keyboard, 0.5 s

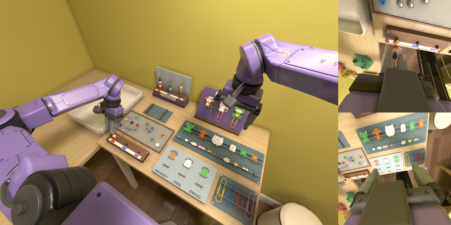R 199 366 313, 0 100 0, 85 0 -53, 94. L -272 557 409, -22 91 -36, 86 0 -51, 19. Base. Camera 653, 0 74 68, 100 0 0

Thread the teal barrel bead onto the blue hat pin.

L> d71 f20 w31 q11
